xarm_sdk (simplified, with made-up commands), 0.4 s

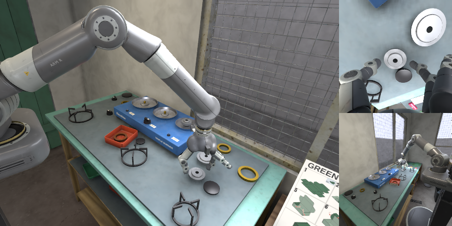R 629 -304 925, 1 -1 -100, 90 -44 1, 77, tips 0 -51 176, 30 123 159, 0 49 178, -30 125 157. Base. Camera 125 -688 1515, 57 66 -48, 77 -63 5
arm.set_servo_cartesian([629.0, -303.8, 925.0, 179.4, 0.2, 64.0])
arm.set_gripper_position(430)
arm.move_thumb(0.0, -51.3, 175.7)
arm.move_index(30.3, 122.7, 158.8)
arm.move_middle(0.0, 49.0, 178.1)
arm.move_ring(-30.3, 124.6, 157.1)
base.move(0.0, 0.0, 0.0)

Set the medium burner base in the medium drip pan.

arm.set_servo_cartesian([629.2, -303.9, 910.0, 179.4, 0.2, 64.1])
arm.set_gripper_position(433)
arm.move_thumb(0.0, -51.7, 175.7)
arm.move_index(30.3, 125.2, 156.4)
arm.move_middle(0.0, 49.4, 178.1)
arm.move_ring(-30.3, 124.5, 157.2)
base.move(-0.2, 0.0, 0.0)
